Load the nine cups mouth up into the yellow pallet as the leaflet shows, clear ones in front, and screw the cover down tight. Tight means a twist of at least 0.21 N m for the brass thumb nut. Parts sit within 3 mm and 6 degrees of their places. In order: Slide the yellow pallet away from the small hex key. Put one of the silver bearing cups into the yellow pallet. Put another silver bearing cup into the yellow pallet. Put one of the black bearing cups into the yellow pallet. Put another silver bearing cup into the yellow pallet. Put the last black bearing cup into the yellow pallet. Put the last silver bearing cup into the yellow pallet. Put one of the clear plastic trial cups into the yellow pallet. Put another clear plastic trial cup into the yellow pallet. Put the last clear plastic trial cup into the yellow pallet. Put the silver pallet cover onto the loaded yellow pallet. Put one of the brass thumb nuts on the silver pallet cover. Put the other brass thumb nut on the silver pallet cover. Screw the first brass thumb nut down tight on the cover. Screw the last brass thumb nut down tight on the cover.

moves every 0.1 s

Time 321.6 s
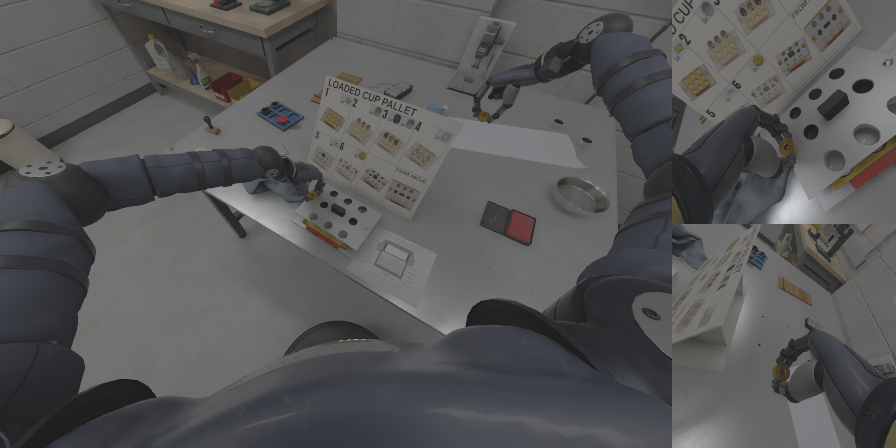C559 R600592395500600500439500580023t515527624i523564625m506566625r490542556l478541551e619555300 L479638361500600500430500429023t515472624i524434625m507435625r490457556l478458551e403561298

L500499500500503499500t500485496i499506498m499507498
Lt500484496i499507499
Lm500508498
Lt499487497i500506499m500506498
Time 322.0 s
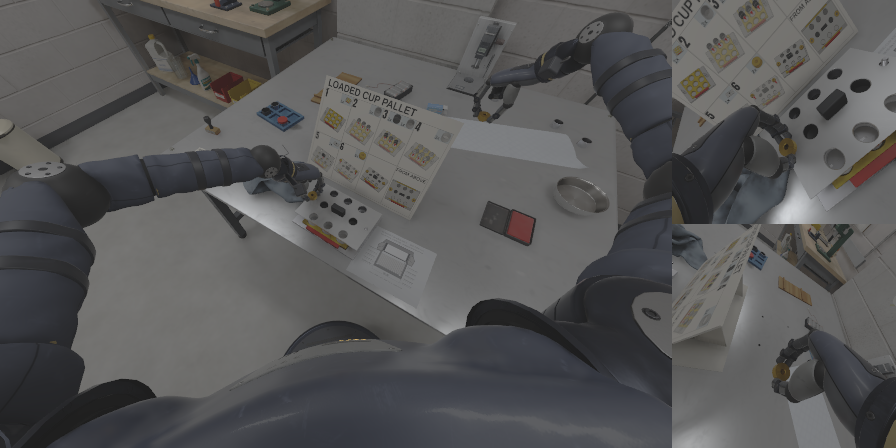C559 R600592395500600500440500580023t515527624i523564625m506566625r490542556l478541551e619555300 L479638361500600500428500430022t515472624i523434625m506435625r490457555l478458551e403561298

L500499500500496500500t500493499i500503499m500503499
L500500500500490500500t500500499i500500499m499500500
L501500499500480500500t500501500i499498500m500498500e500510498
L500500499500469501500t501502500i499497500m500497500e502522496
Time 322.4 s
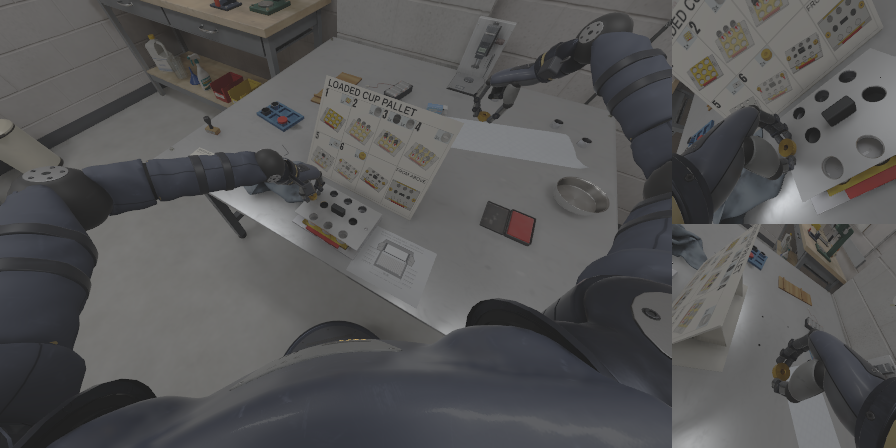C559 R600592395500600500439500580023t515527624i523564625m506566625r490542556l478541551e619555300 L480638361500600500440500420026t514474624i524434625m506434625r490457555l478458551e403563298

L500500500500460500500t501502500i500496500m500497500
L500500501500455500500e517520503
L500500501500452500500i500499500m500498500r500501501l500501501
L501500500500452501500t500501500r500501502l500500503e531515509
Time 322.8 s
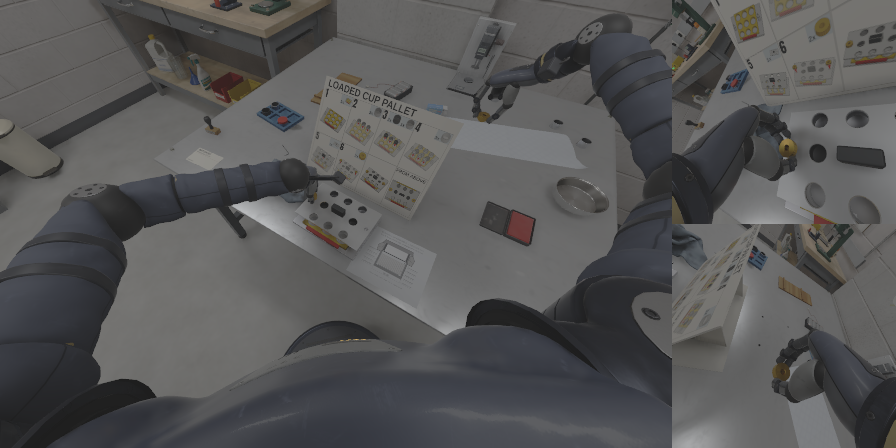C559 R600592395500600500439500580023t515527624i523564625m506566625r490542556l478541551e619555300 L479638361501600500508500400031t515476624i523430625m506431625r490457556l478459552e409572299

L500500499500452501500t500501500r500503503l500500503
L500500500500452501500r500503503l500500503e542512510
L500501499500452501500t500495500i500504500m501505500r500502508l501502506
L500500499499452501500t500495500
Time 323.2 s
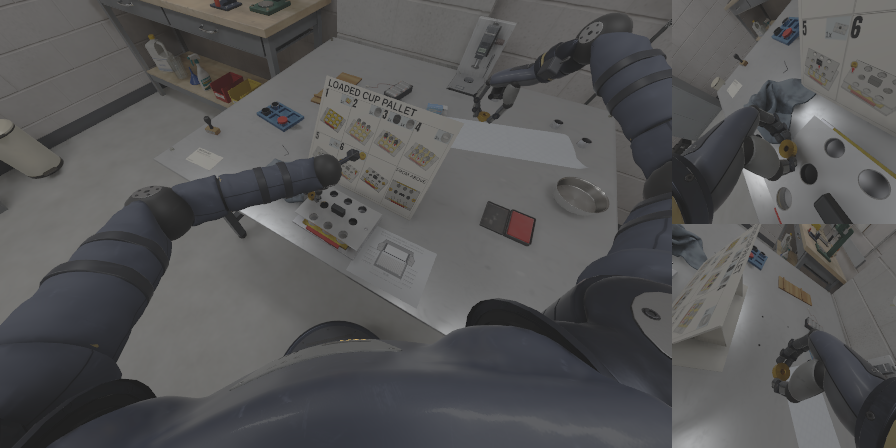C559 R600592395500600500439500580023t515527624i523564625m506566625r490542556l478541551e619555300 L479638362501600501570500429028t515476624i523432625m506432626r490461563l478460557e425578302

L501500498499456501500t500499500i500501500m500501500e544507504
L500501499499463501500t501496499m500500499
L500501499499478501500t502490497i500502499m499503498r500499498l500500498e523494504
L500500499499496500500t502484495i500506498m500507497r500500497l501500497
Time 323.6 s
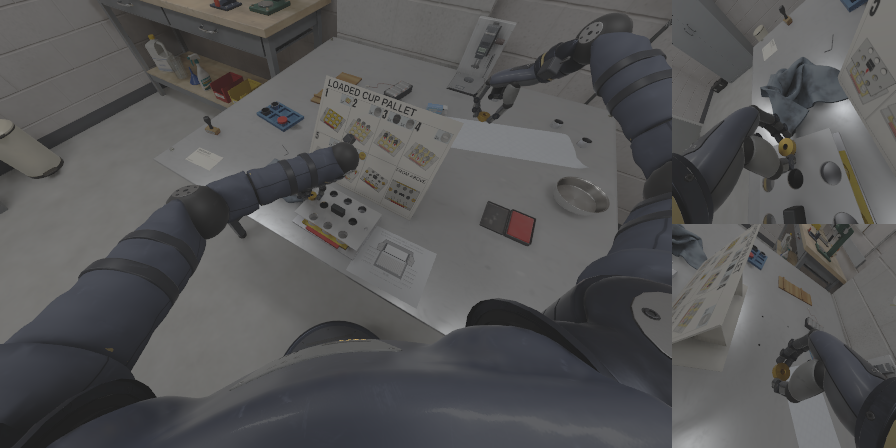C559 R600592395500600500440500580023t515527624i523564625m506566625r490542556l478541551e619555300 L480638361500600500594500465024t515472624i523433625m506433625r490460564l478461558e439579304

L499499500500516500500t502486496e485491503
L499499500500533500500t501486497i499507499m500508498r500500497l501499498
L499499500500543500500i499506499r500500497l501500498
L499499501500547500500l500500498
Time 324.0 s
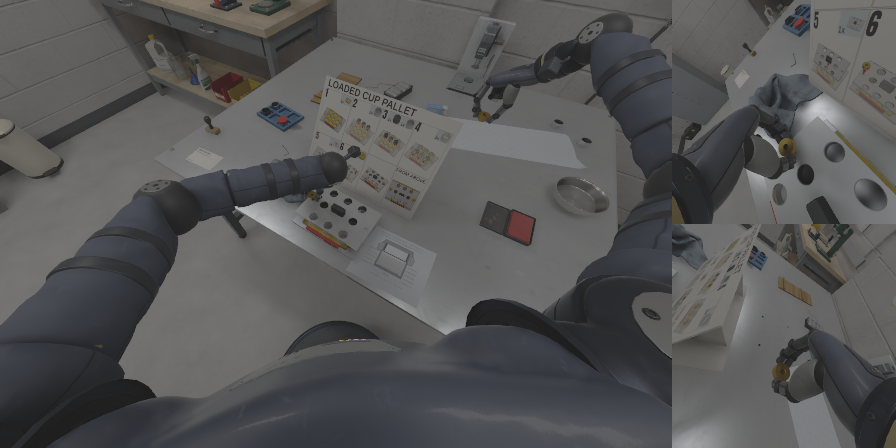C559 R600592395500600500439500580023t515527624i523564625m506566625r490542556l478541551e619555300 L480638361500600500573500431023t515472624i523435625m506434625r490460561l479460556e429576304

L499499500501547500500m500507497r500500497l500500498
L499499500501547500500
L500499500500547500500t500486496i499504499m500506498r500499498l500499498
L500499500500548500500t500487496r499499498l500499498e467485491
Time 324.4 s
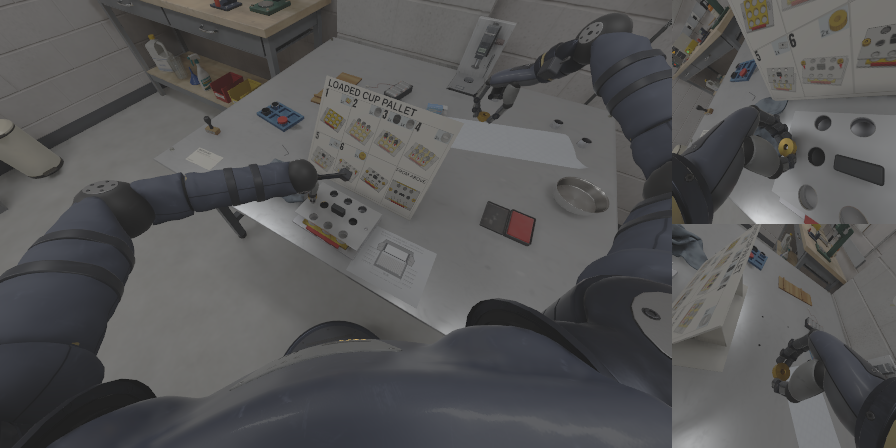C559 R600592395500600500439500580023t515527624i523564625m506566625r490542556l478541551e619555300 L480638361499600500504500400023t515472624i523435625m506434625r491460558l479460553e412572300

L500499500500547499500m500505498
L500500500500547499500t500488497i500504499r500499499l500499499
L500499500500543499500m500506498l500499499e487480498
L500499500500537499500t500486496i500505498m500507497r500498499
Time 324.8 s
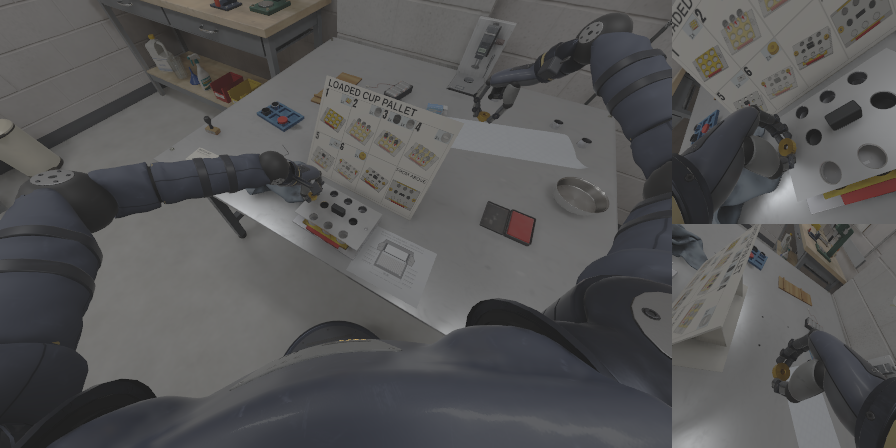C559 R600592395500600500439500580023t515527624i523564625m506566625r490542556l478541551e619555300 L480638361499600499449499414023t515472624i524434625m506434625r490459557l478458552e404565298

L500499501501524499500t500492498i499503499m500504498r500499500
L500499501501504499500t500499500i499500500m500501500r500501500l500501500
L500500500500486500500t500501500i500498500m500498500l500501501
L500500500500471500500t500502500i500497500m500497500e501519496
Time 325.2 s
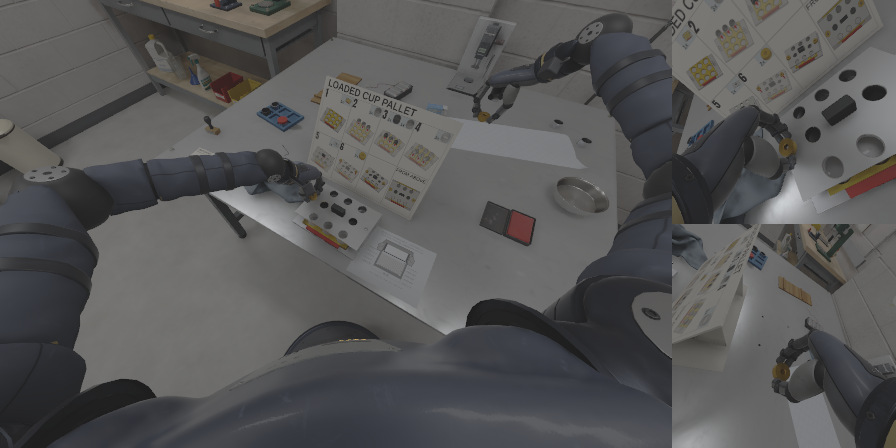C559 R600592395500600500439500580023t515527624i523564625m506566625r490542556l478541551e619555300 L479638361500600499444499417026t515474624i523433625m506433625r490459557l478459552e403563298

L500500500500460500500t500502500i500497500m500497500
L500500500500454500500
Rt499511497m500496499 L501499500501453500500t500501500m500498500r500500502l501500501
L501500500501452500500r500500503e531515509
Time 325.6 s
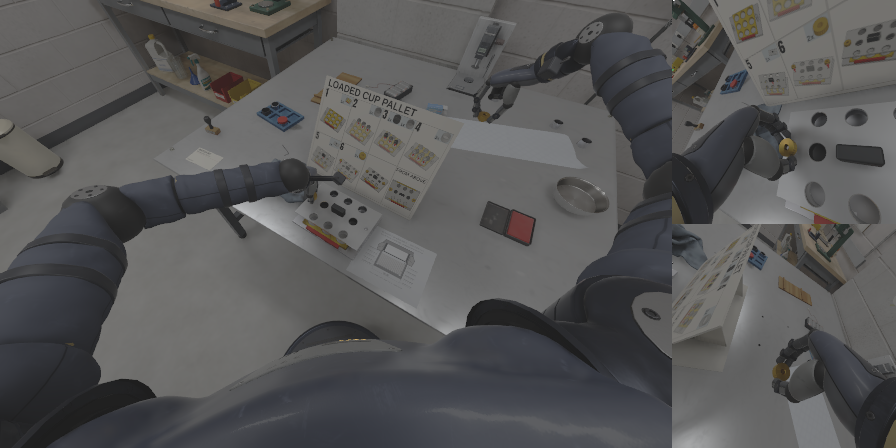C559 R600592395500600500440500580023t514528624i523564625m506567625r490542556l478541551e619555300 L480638361501600500507500400030t515475624i523431625m506430625r490459558l478459552e409573298

L500500500500452501500t500501500r500501503l500500502
L500500500500452501500t500501500i500499500
Rt502510498m500494498 L501500499500452501500t500495500i500503500m500504500r500500507l500502506e544511508
L500500499499452501500l501502506
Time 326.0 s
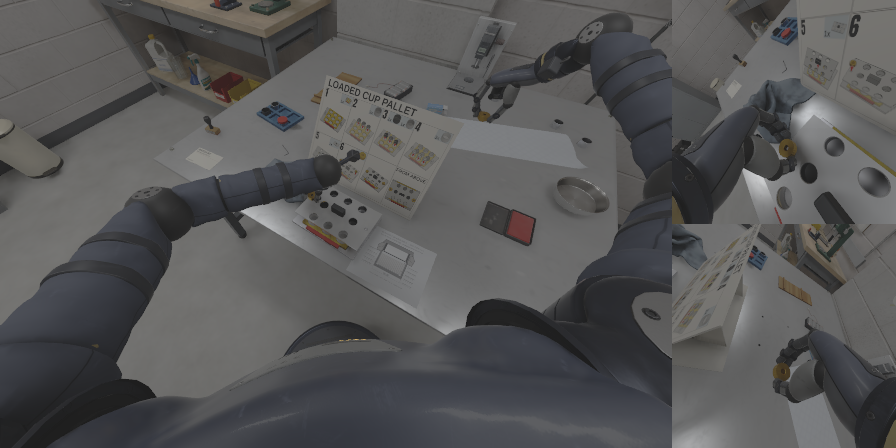C559 R600592395500600500439500580023t514528624i523564625m507567626r490542556l478541551e619555300 L480638361501600501570500428029t514475624i523432625m506431625r491460563l478461557e425578302

L500500499499456501500t501500500m500504500
L500500499499463501500t501498499i500499500m500499500e537499504
L500500499500477501500t501493499i500501500m500501500r500500499l500500499e523491505
L500499500500495500500t501486497i500504499m500504498r500500497l500500497
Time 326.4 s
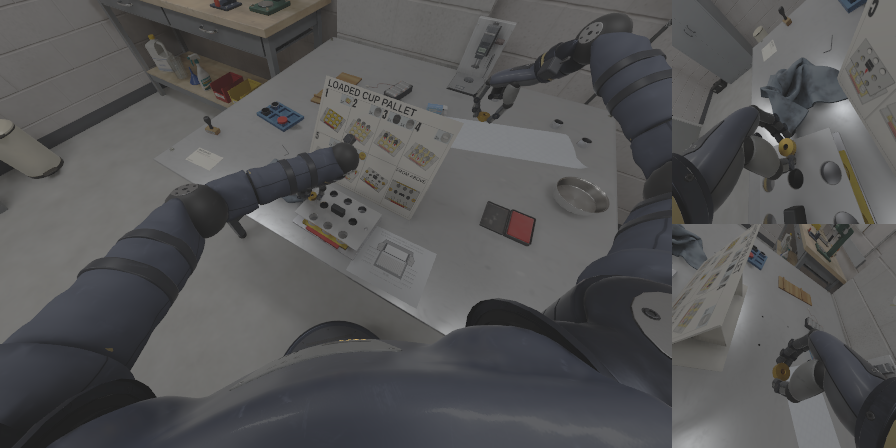C559 R600592395500600500440500580023t514527624i523564625m507567626r490542556l478541551e619555300 L480638361500600500593500464026t515474624i523432625m506432625r491460566l479461560e439578304

L499500500500513500500t502483496i499506499m500507498l501500497
L498500500500531500500i499506498m499507497r499500497l501499497
L498500500500542500500t501484495i499507498m499508497r499500497l501499497
L499500501500546500500m500507498r500500497
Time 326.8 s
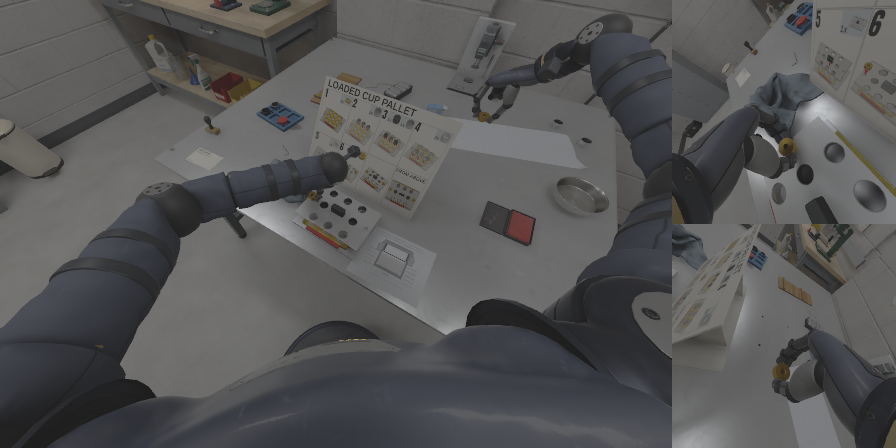C559 R600592395500600500439500580023t514527624i523564625m507567626r490542556l478541551e619555300 L480638361500600500568500427023t516472624i523434625m506435624r490460561l479460555e429577304

L499499501501547500500r500500497l500500498
L499499501501548500500r500499497l500500498
L499499501500548500500e461486491
L499499501500547500500r500499497l500499498
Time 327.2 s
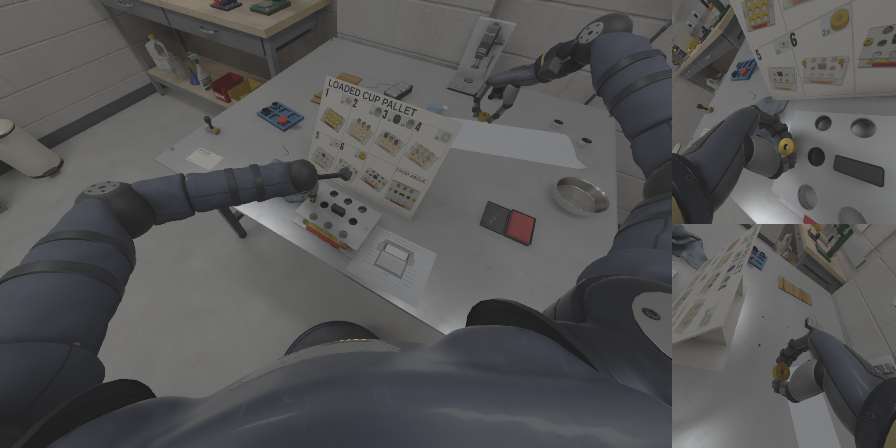C559 R600592395500600500439500580023t514527624i523564625m507567626r490542556l478541551e619555300 L480638361500600500514500401023t516472624i523434624m506435625r490459559l479460553e413573300

Rt502511497 L500499501500547499500e471483492
L500500500500547499500
L500500500501544499500t499484496r500499499l500499499
L500500500501538499500
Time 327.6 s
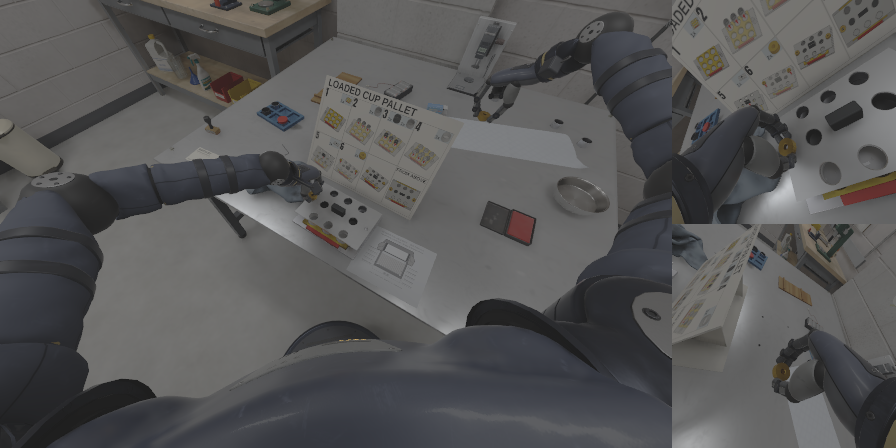C559 R600592395500600500439500580023t515528624i523565625m507567626r490542556l478541551e619555300 L480638361500600500444499417023t516472624i523434624m506435625r490458556l478459551e403565298

L500499501501529499500e499484503
L500499501500515499500
hold
hold
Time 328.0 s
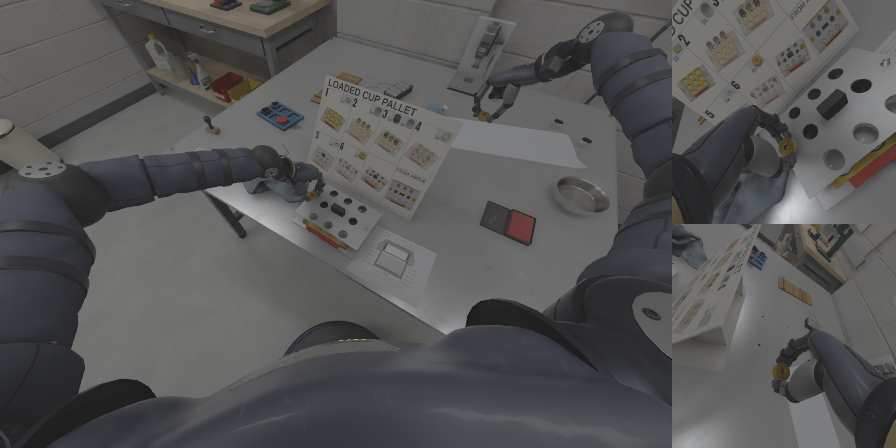C559 R600592395500600500439500580023t515528624i523565625m507567626r490542556l478541551e619555300 L479638361500600500429500430023t516472624i523434624m506435625r490458556l478458551e403561298

L500500500500493500500t498487496i500505499m500505498r499499500
L501500500500485500500t499494499i500502500m500502500r500499500
L501500500500473500500t500501500i500499500m500499500r500501500e500520495
L500500500500462500500t501502500i499498500m500499500r500501500
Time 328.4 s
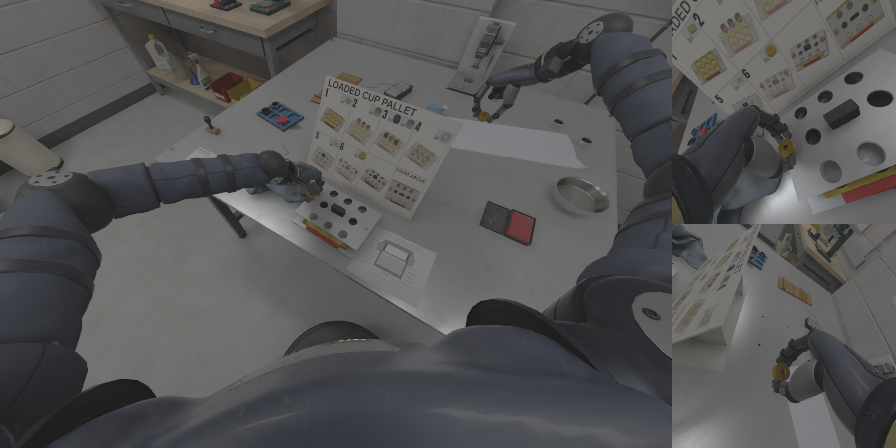C559 R600592395500600500439500580023t515528624i523565625m507567626r490542556l478541551e619556300 L480638361500600499452499412026t514474624i524433625m506433625r490458556l478458551e403565298

L499500501501455500500t502502500i500496500m500498500
L500500501501451500500t501502500i500497500m500498500
L501500500500450500500i500499500e531517509
L501500500500450501500t501501500i500502500
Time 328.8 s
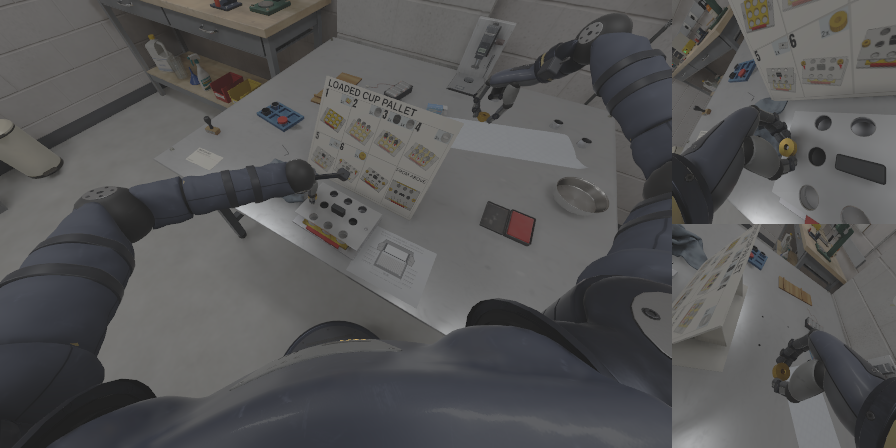C559 R600592395500600500439500580023t515528624i523565625m507567626r490542556l478541551e619555300 L479638361501600500521500402031t515476624i523430625m506431625r490458556l478458551e411574299

L501500500500450501500t500501500i500501500r500500502l500501501
L501500499500450501500t500499500i500502501m500504500r500502510l501502509e546508510
L500500499500450501500t500499500i500503501m500505500
L500499499500451501500i500504500m500505500e548504506
